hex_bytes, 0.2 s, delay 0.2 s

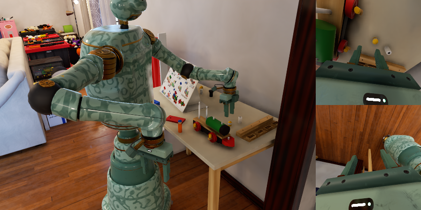R -40 530 605, 0 100 0, -85 0 53, 68. L 351 619 1160, 4 100 -6, 76 1 65, 39. Base. Camera 711, -3 43 90, 100 6 0

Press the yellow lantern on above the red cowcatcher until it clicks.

80080080080080080061180781B81A80881D7E9A51800800800
